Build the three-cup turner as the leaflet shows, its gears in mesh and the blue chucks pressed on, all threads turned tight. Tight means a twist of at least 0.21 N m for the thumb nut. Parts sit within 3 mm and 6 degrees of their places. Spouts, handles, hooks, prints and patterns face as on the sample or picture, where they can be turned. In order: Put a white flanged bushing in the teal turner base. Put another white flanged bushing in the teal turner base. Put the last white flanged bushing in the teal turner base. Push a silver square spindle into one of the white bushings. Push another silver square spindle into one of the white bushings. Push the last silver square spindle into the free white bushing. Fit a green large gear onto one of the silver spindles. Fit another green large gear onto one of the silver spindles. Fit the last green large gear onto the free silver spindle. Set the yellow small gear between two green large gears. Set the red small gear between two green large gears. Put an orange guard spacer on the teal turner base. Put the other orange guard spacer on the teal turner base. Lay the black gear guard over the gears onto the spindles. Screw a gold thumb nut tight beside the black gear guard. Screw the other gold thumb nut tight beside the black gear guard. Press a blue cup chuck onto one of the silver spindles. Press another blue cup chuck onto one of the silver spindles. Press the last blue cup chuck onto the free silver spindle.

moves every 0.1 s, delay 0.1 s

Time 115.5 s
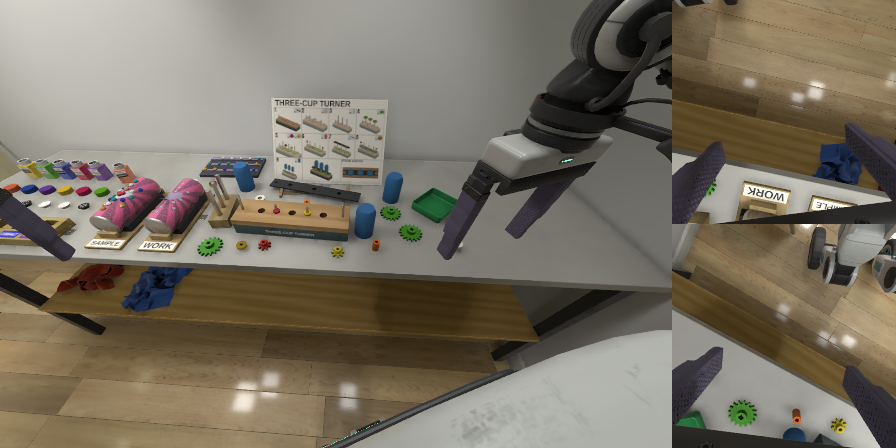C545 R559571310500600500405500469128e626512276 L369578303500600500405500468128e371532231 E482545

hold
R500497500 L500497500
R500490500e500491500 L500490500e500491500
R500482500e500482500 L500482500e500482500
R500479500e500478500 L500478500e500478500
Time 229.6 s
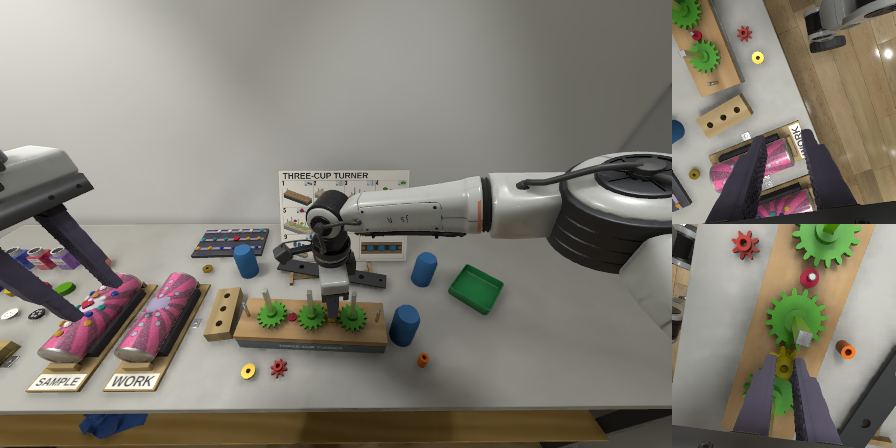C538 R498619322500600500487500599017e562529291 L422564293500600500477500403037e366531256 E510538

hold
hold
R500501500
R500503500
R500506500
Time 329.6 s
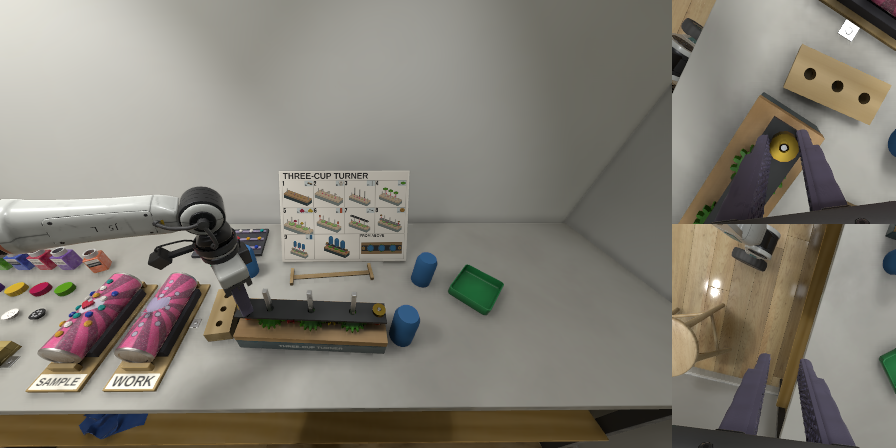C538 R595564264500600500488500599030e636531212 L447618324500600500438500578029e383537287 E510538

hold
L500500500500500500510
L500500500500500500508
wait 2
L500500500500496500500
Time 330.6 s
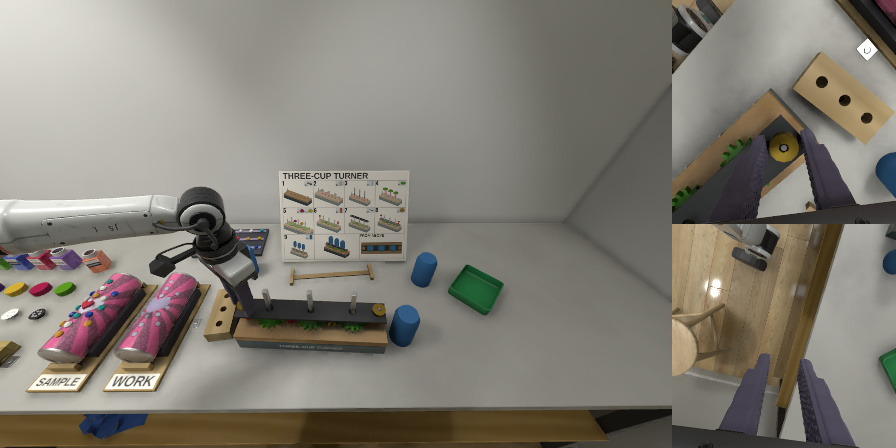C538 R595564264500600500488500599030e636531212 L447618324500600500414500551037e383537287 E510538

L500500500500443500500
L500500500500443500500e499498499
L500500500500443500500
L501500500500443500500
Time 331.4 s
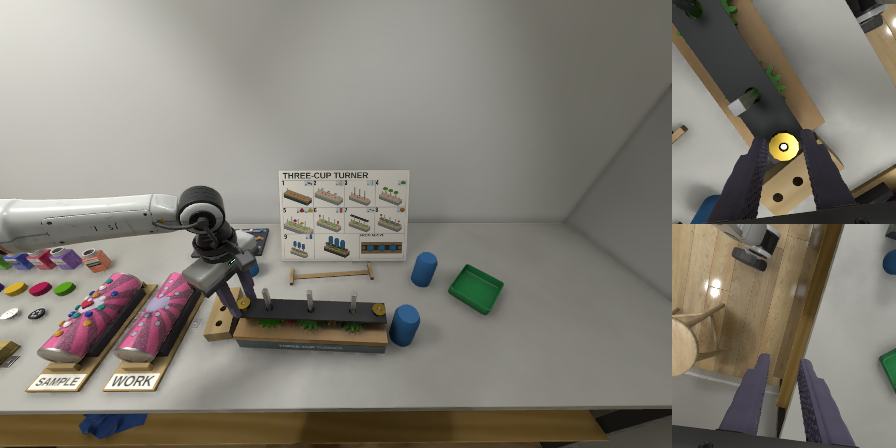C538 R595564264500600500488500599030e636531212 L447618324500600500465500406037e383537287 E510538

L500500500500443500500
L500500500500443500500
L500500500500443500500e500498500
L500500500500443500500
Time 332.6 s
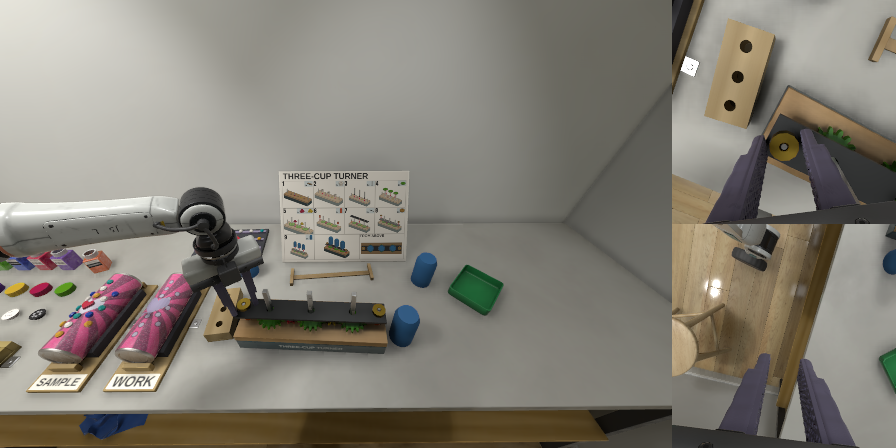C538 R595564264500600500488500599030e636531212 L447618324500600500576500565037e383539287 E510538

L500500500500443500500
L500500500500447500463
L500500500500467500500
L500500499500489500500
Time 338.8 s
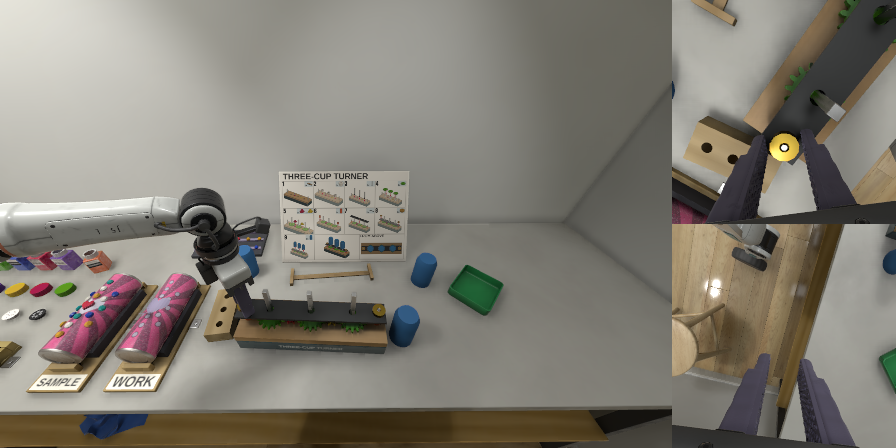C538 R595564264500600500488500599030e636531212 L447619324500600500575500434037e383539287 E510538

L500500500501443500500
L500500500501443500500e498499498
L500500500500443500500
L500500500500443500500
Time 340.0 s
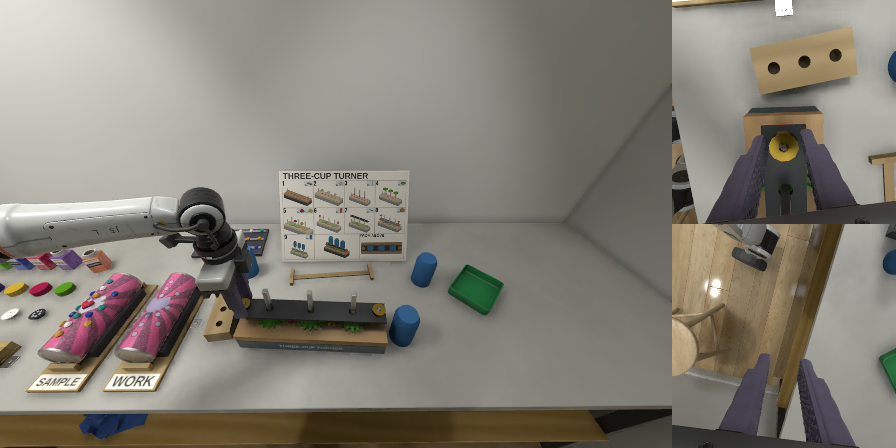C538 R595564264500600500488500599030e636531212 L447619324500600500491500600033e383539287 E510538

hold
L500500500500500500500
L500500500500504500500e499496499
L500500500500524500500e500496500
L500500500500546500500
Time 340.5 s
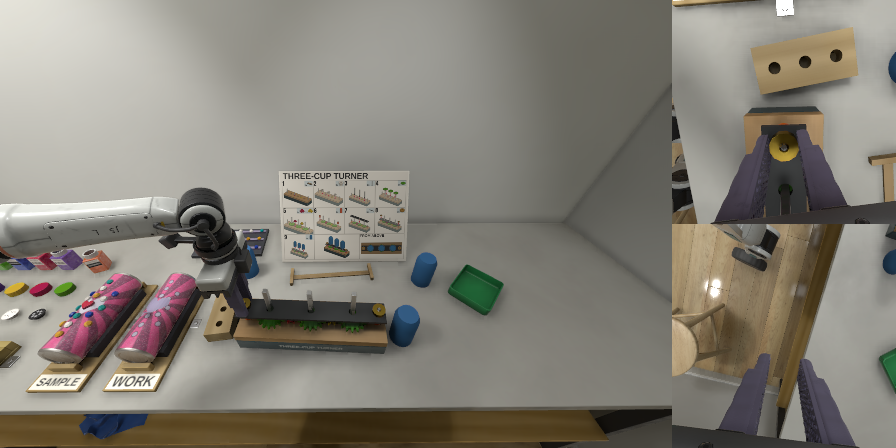C538 R595564264500600500488500599030e636531212 L447619324500600500493500600028e383539286 E510538

L500500500500556500500
L500500500500557500500
L500500500500557500500e501497500
L500500500500557500500
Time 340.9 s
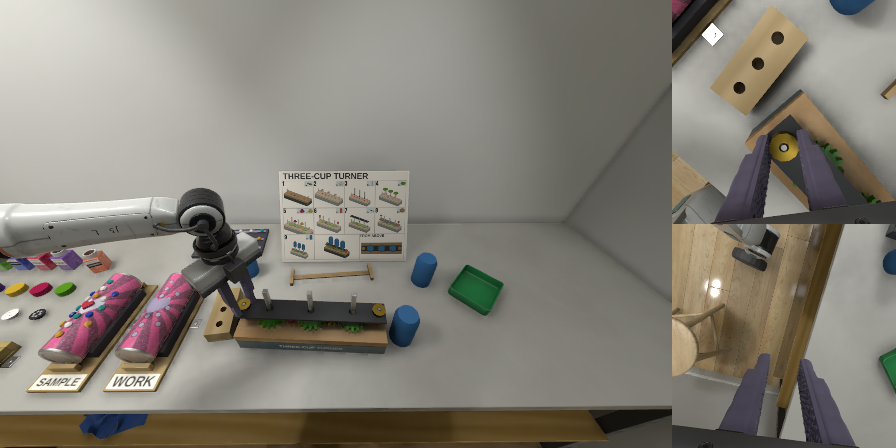C538 R595564264500600500488500599030e636531212 L447619324500600500566500575028e383539286 E510538

L500500500500557500500
L500500500500557500500
L500500500500557500500e500498500
L500500500500557500500
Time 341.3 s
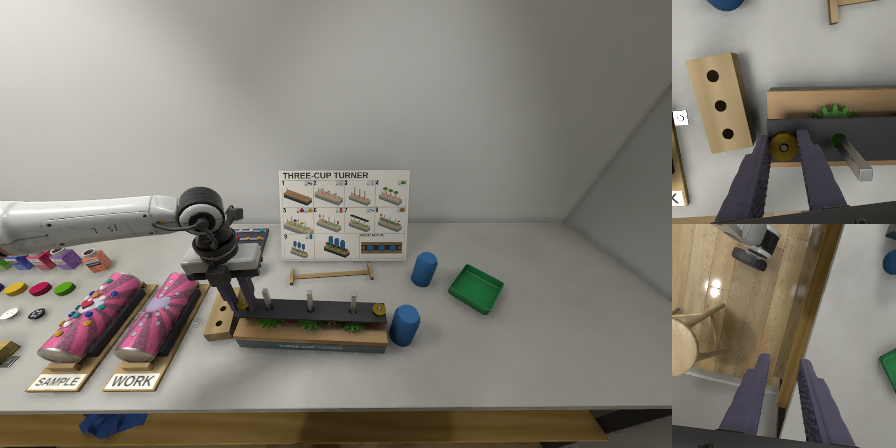C538 R595564264500600500488500599030e636531212 L447618324500600500600500498028e383538286 E510538

L500500500500557500500
L500500500500557500500
L500500500500557500500e500497500
L500500500500558500500
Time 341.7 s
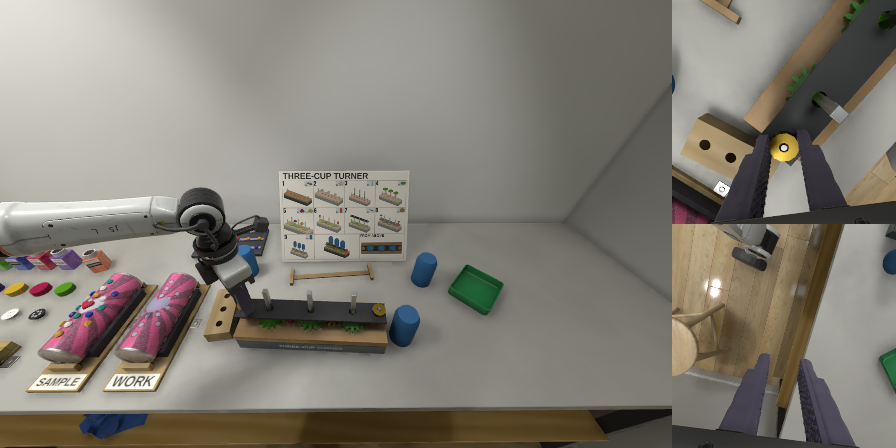C538 R595564264500600500488500599030e636531212 L447619324500600500563500422028e383538287 E510538

L500500500500558500500
L500500500500557500500
L500500500500557500500
L500500500500557500500e501497500
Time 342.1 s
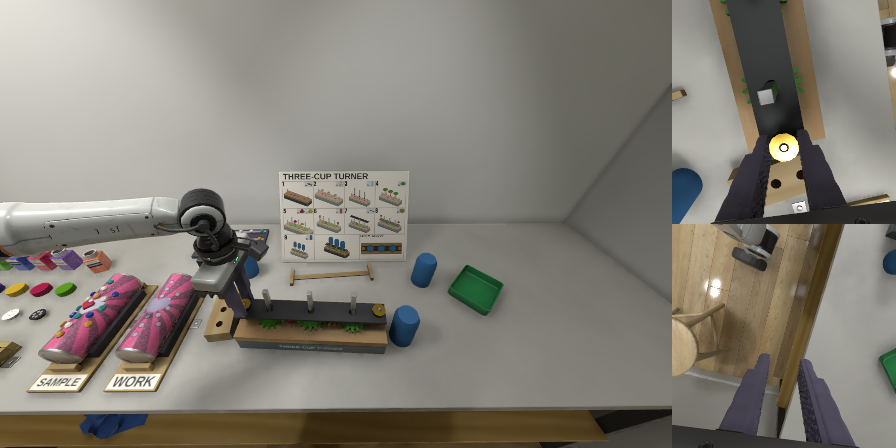C538 R595565264500600500488500599030e636531212 L447619324500600500480500402028e383538287 E510538

L500500500500557500500
L500500500500557500500
L500500500500557500500
L500500500500557500500e501497500
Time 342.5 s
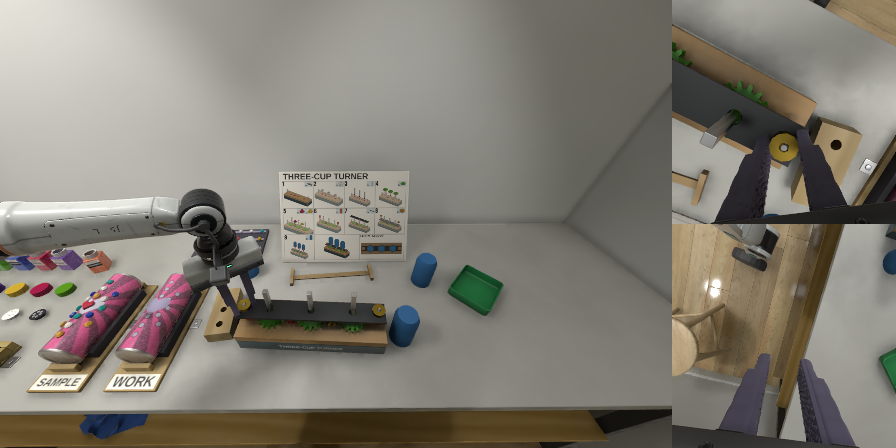C538 R595565264500600500488500599030e636531212 L447619324500600500412500453028e383538287 E510538

L500500500500557500500
L500500500500557500500
L500500500500557500500
L500500500500554500500
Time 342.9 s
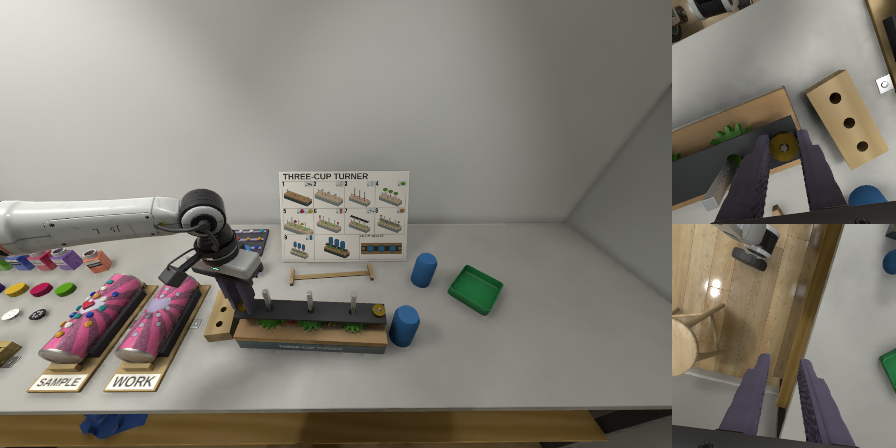C538 R595564264500600500488500599030e636531212 L447619324500600500407500537028e383538287 E510538

L500500500500533500500
L500500500500511500500
hold
hold
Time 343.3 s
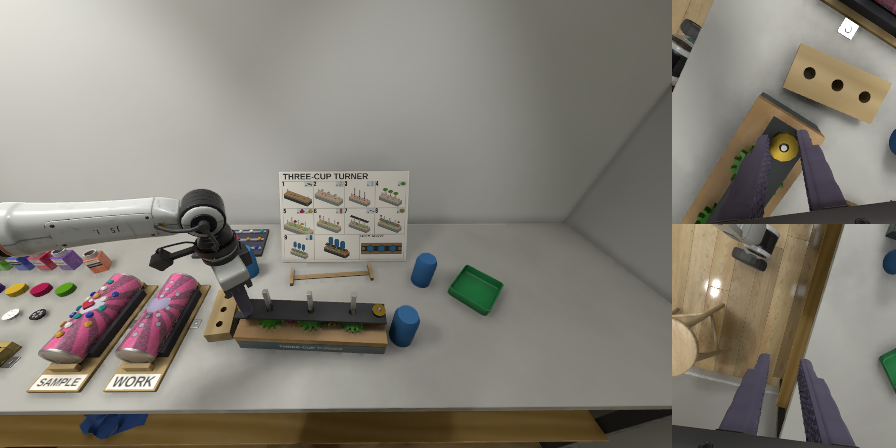C538 R595564264500600500488500599030e636531212 L447619324500600500438500578028e383538287 E510538

L500500500500500500510
L500500500500500500509
hold
hold
L500500500500496500500
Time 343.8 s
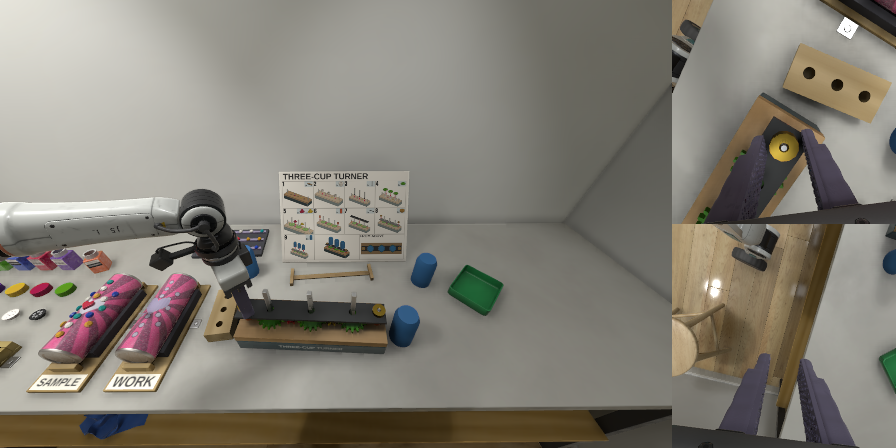C538 R595565264500600500488500599030e636531212 L447619324500600500438500579038e383538287 E510538

L500500500500475500500e500497500
L500500500500454500500
L500500500500445500500
L499501500500443500500
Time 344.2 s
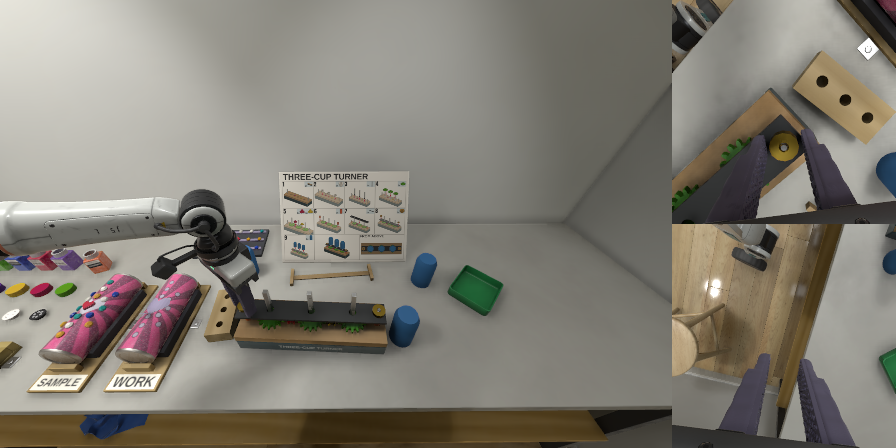C538 R595565264500600500488500599030e636531212 L447619324500600500414500551037e383538287 E510538

L500500500500443500500e499499499
L500500500500443500500
L500500500500443500500
L500500500500443500500e499499499
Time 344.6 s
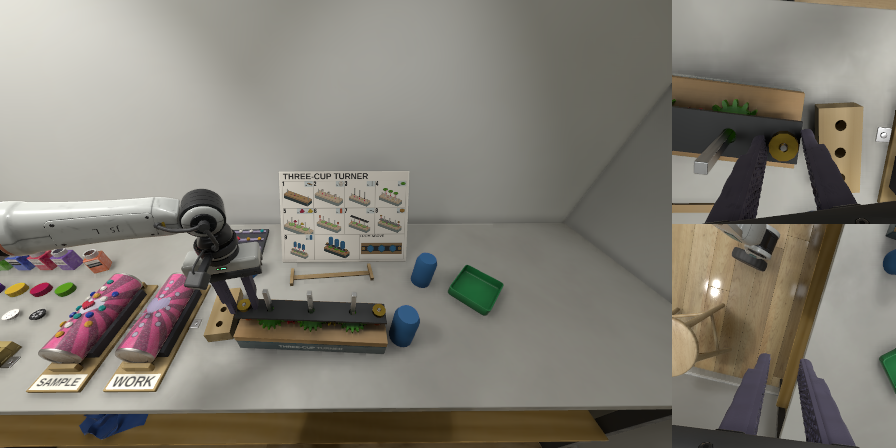C538 R595564264500600500488500599030e636531212 L447619324500600500406500467037e383538287 E510538

L500500500500443500500
L501500500500443500500
L500500500500443500500
L500500500501443500500e499498499
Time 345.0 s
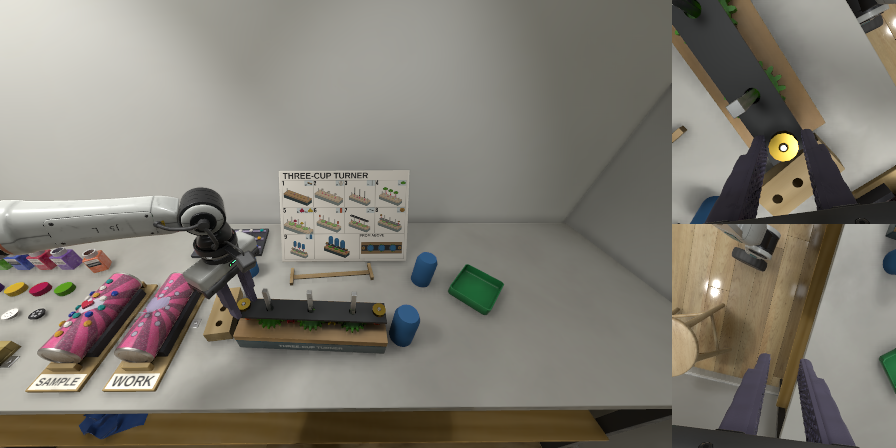C538 R595564264500600500488500599030e636531212 L447619324500600500465500406037e383538287 E510538

L500500500501443500500
L500500500500443500500
L500500500500443500500
L500500500500443500500e500499500
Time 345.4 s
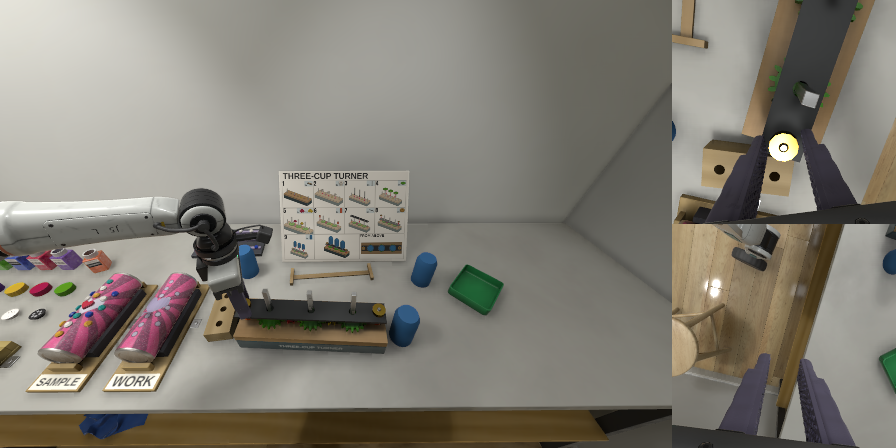C538 R595564264500600500488500599030e636531212 L447619324500600500550500413037e383538287 E510538

L500500500500443500500
L500500501500443500500
L500500500500443500500
L500500500500443500500e498499498
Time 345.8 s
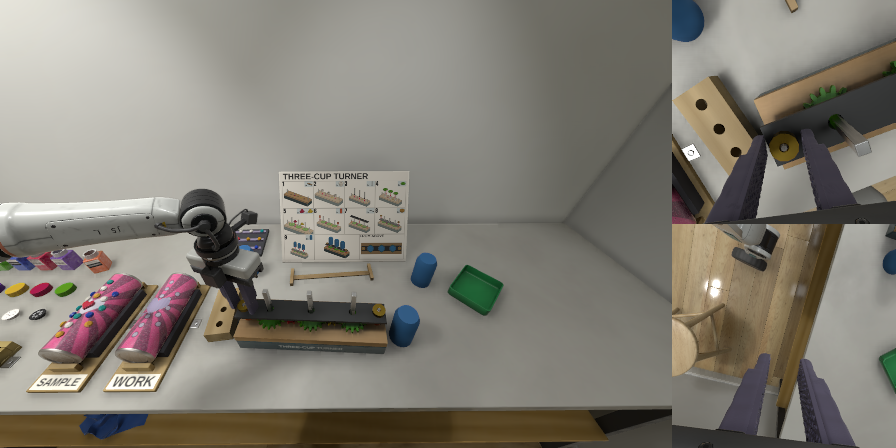C538 R595564264500600500488500599030e636531212 L447619324500600500599500483037e383539287 E510538

L500500500500443500500
L500500500500443500500
L500500500500443500500
L500500500500443501500e500498500
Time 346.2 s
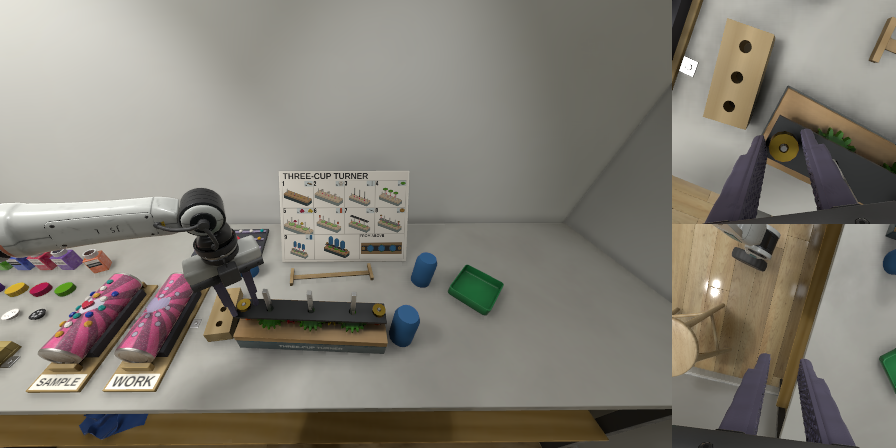C538 R595564264500600500488500599030e636531212 L447619324500600500576500565037e383539287 E510538

L500500500500443501500
L500500500500447500463
L500500499500467500500
L500500500500489500500
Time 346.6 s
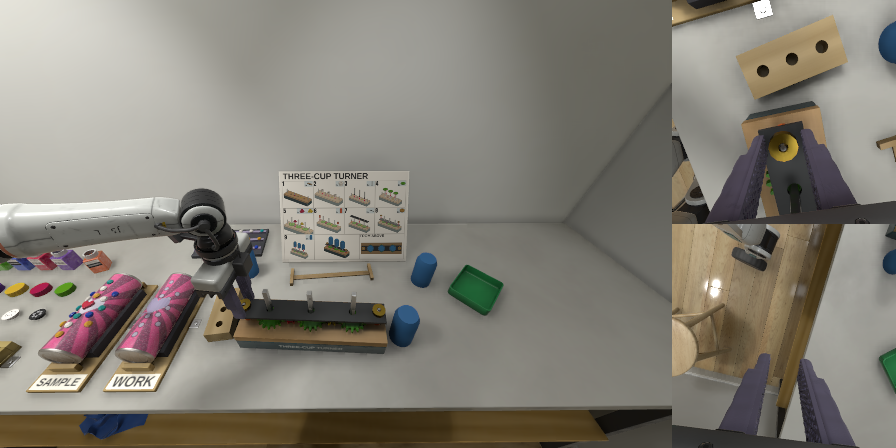C538 R595564264500600500488500599030e636531212 L447619324500600500501500600037e383539287 E510538

L500500500
L500500500500500500500
hold
hold
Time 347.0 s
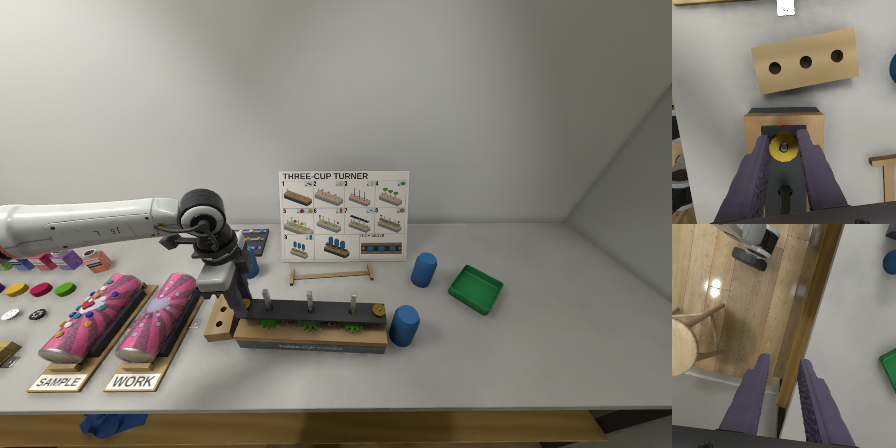C538 R595564264500600500488500599030e636531212 L447619324500600500491500600029e383539287 E510538

hold
L500500500500523500500
L500500500500547500500e501497500
L500500500500554500500
L500500500500554500500
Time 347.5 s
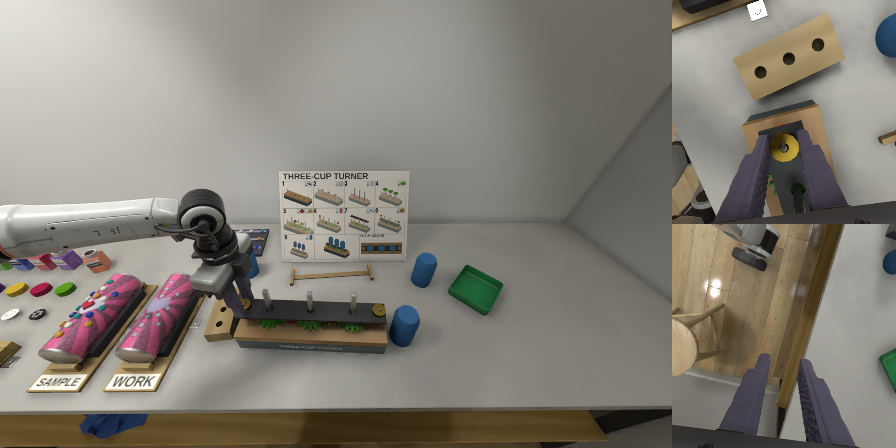C538 R595564264500600500488500599030e636531212 L447619324500600500526500597029e383539287 E510538

L500500500500554500500
Re500501500 L500500500500554500500e500498500
L500500500500555500500
L500500500500555500500
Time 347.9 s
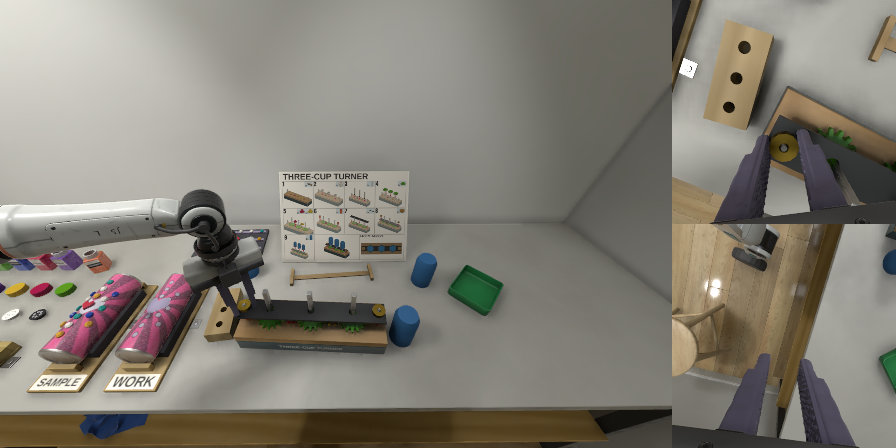C538 R595564264500600500488500599030e636531212 L447619324500600500589500546029e383539287 E510538

L500500500500554500500
L500500500500554500500e499497499
L500500500500555500500
L500500500500555500500
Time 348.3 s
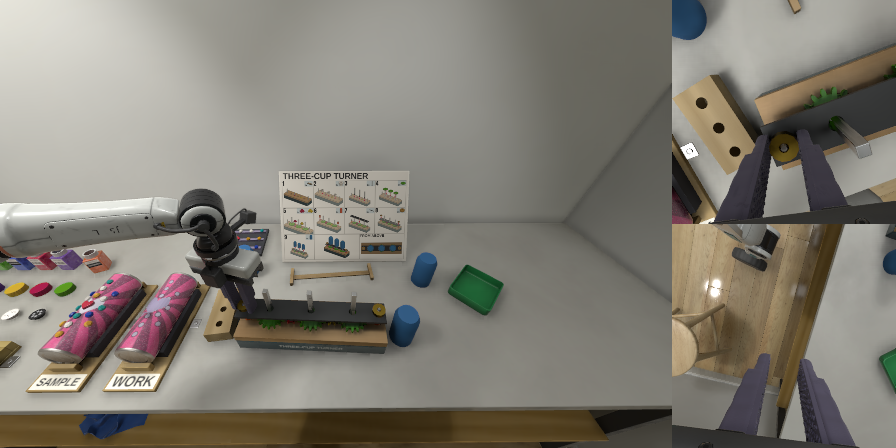C538 R595564264500600500488500599030e636531212 L447619324500600500594500465029e383538287 E510538

L499500500500554500500
L499500500500554500500e499498499
L499500500500555500500
L499500500500555500500
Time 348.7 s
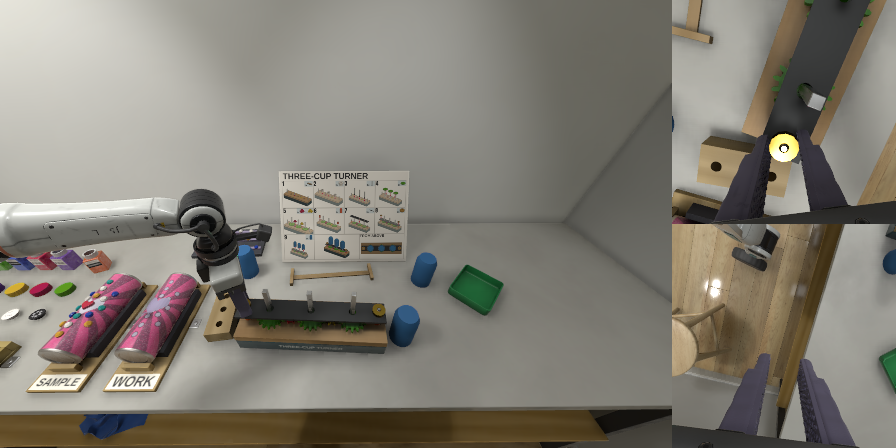C538 R595564264500600500488500599030e636531212 L447619324500600500537500407029e383538287 E510538

L499500500500554500500
L499500500500554500500e501497500
L499500500500554500500
L499500500500555500500
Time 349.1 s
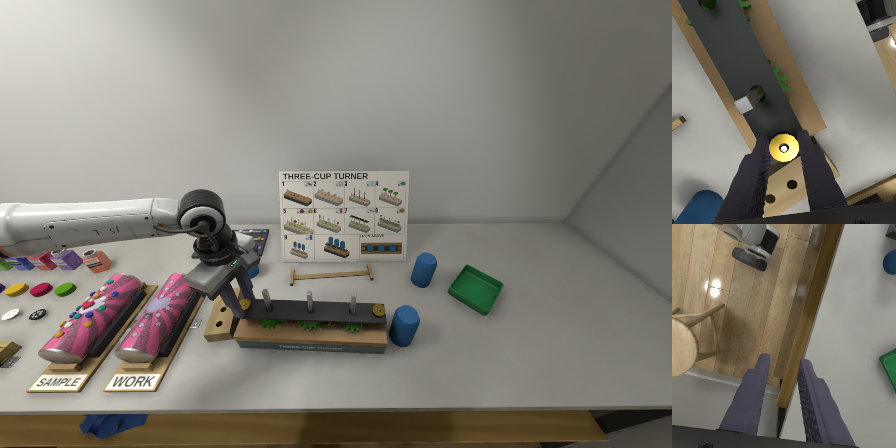C538 R595564264500600500488500599030e636531212 L447619324500600500455500411029e383538287 E510538

L499500500500555500500
L499500500500553500500
L499500500500545500500e500497500
L500500500500537500500
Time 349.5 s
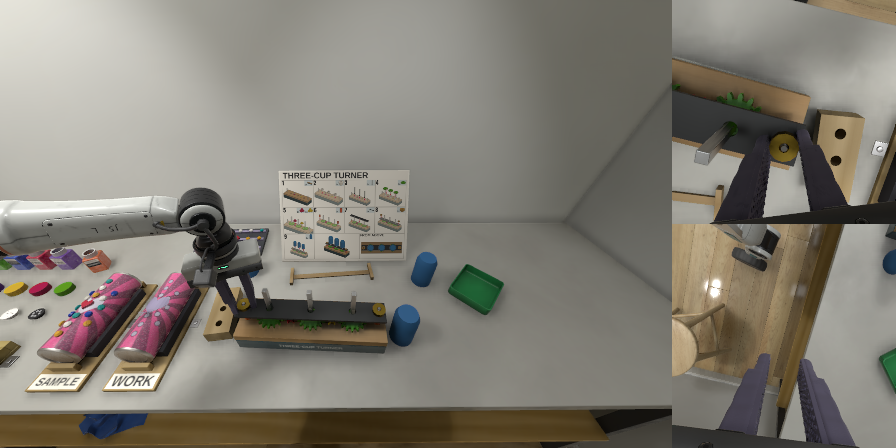C538 R595564264500600500488500599030e636531212 L447619324500600500404500473029e383538287 E510538

L500500500500534500500
L500500500500531500500
L499500500500519500500
hold
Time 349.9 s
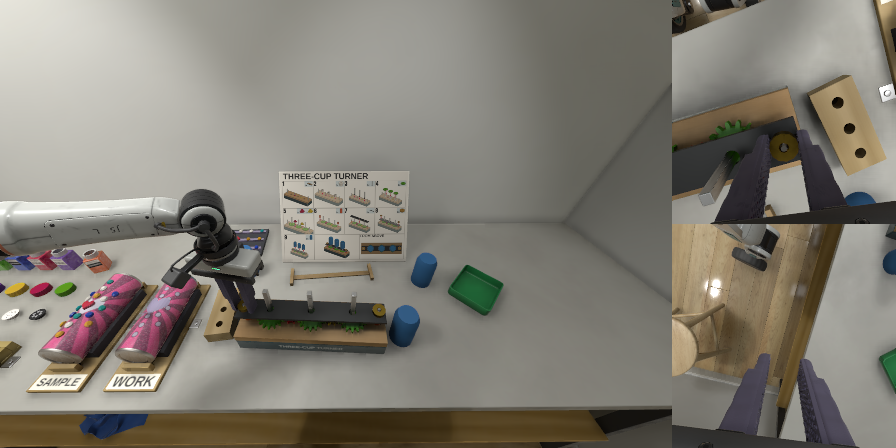C538 R595564264500600500488500599030e636531212 L447619324500600500403500524028e383538287 E510538

hold
L500500500500510500500
L500500500500519500500
L500500500500515501500
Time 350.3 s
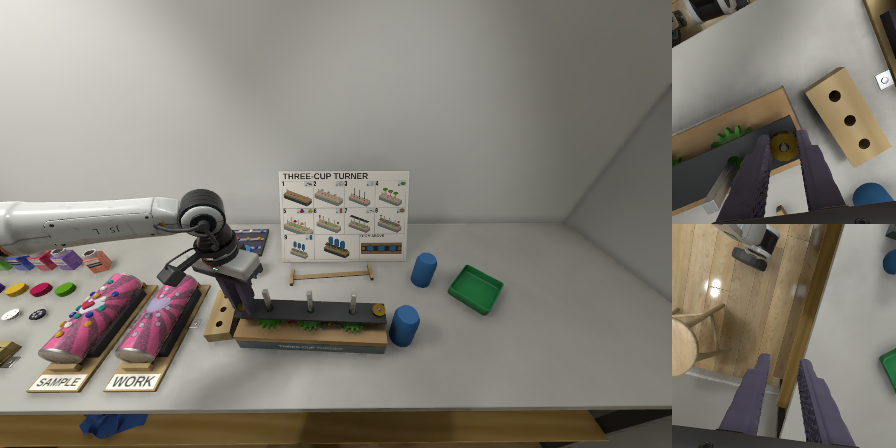C538 R595564264500600500488500599030e636531212 L447619324500600500406500534027e383538287 E510538

hold
hold
L499500500501502500513
hold
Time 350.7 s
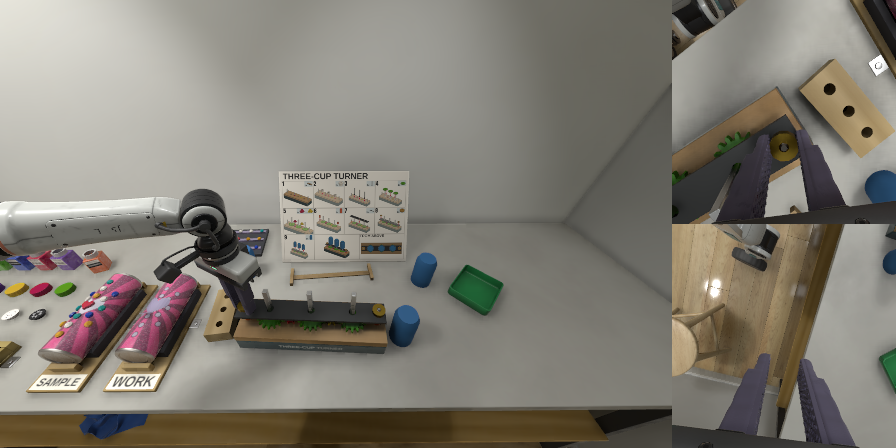C538 R595564264500600500488500599030e636531212 L447619324500600500411500545027e384538287 E510538

hold
hold
hold
L500500500500501500500
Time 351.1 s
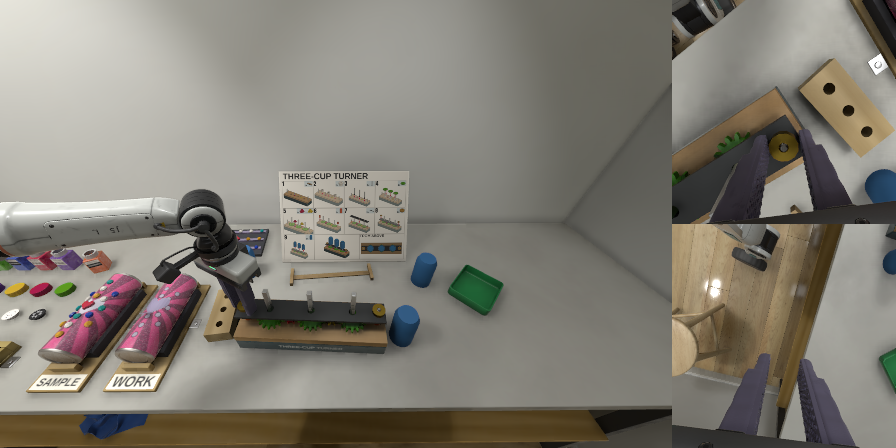C538 R595564264500600500488500599030e636531212 L447619324500600500411500546040e383538287 E510538

L501499500
L501493500
L499486503500499500500
L495482513500493500500
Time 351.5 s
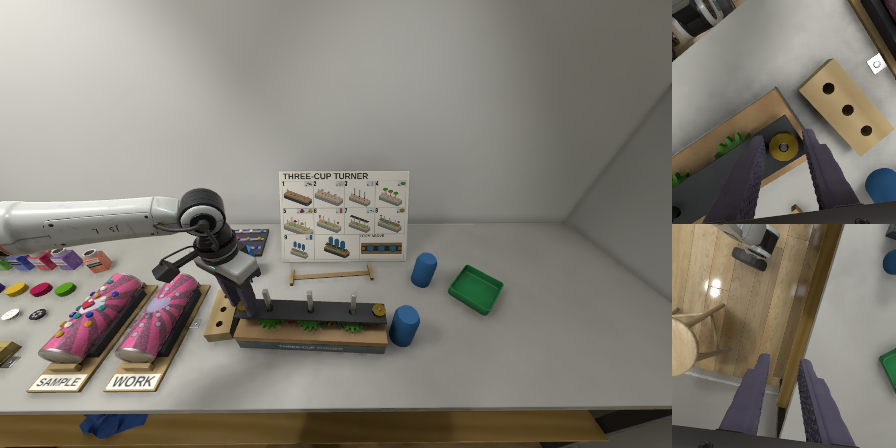C538 R595564264500600500488500599030e636531212 L447618324500600500411500546040e383538287 E510538

L491481525500486500532e505491504
L488484535500482500500e508490507
L486487540500479500500
L485492542500478500500
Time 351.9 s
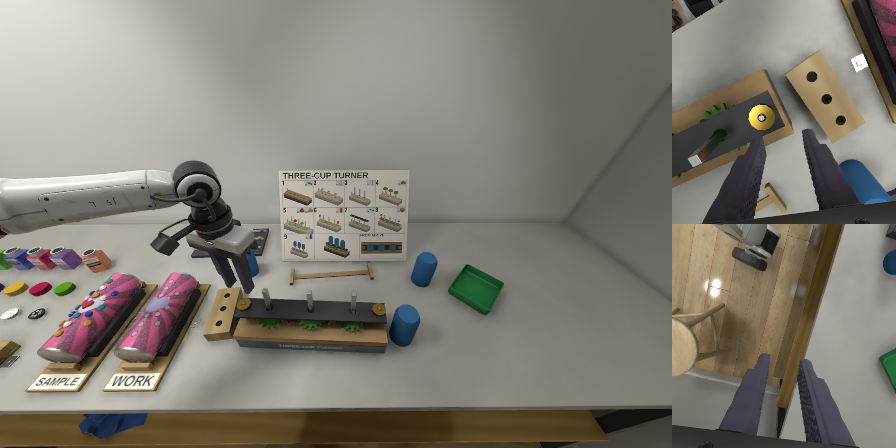C538 R595564264500600500488500599030e636531212 L444610334500600500404500529040e385533288 E510538

L485497543500478500500
L485502543501477501500
L485505542501477501500
L486508541501479500500
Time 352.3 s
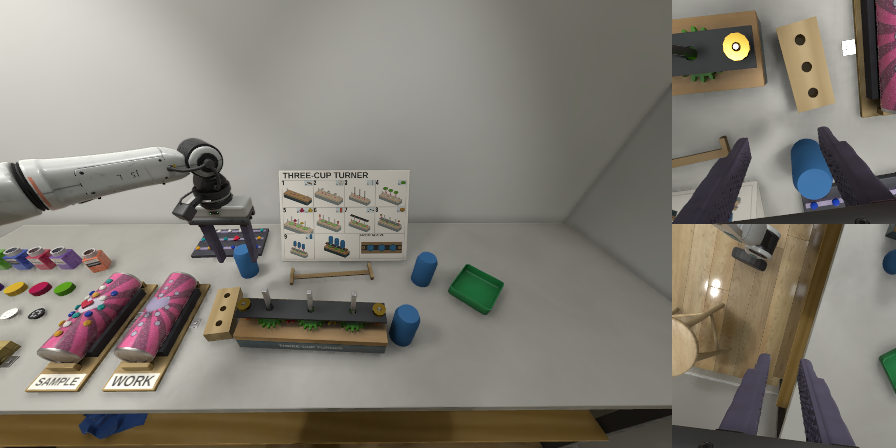C538 R595564264500600500488500599030e636531212 L437608353500600499400500495072e391533294 E510538

L487511538501481500500
L490510528501485501500
L493507517501490501500
L497503509
